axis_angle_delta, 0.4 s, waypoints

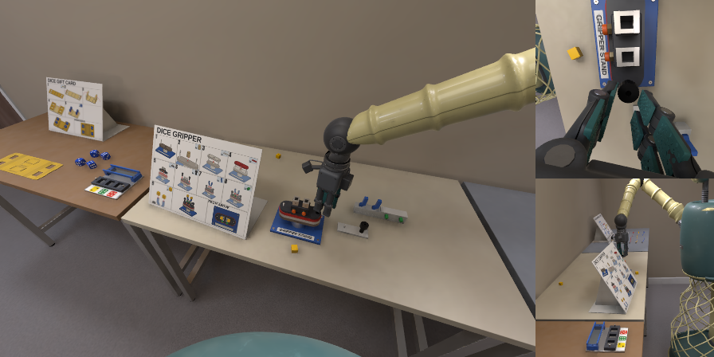R 581 -129 133, -1 -1 -100, 85 -53 0, 29. Base. Camera 135 7 606, 76 7 -65, 9 -100 0

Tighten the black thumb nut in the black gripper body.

position: 1.3 -0.1 0.0; rotation: 0.01 0.00 1.00 49.6
base: 0.0 0.0 0.0
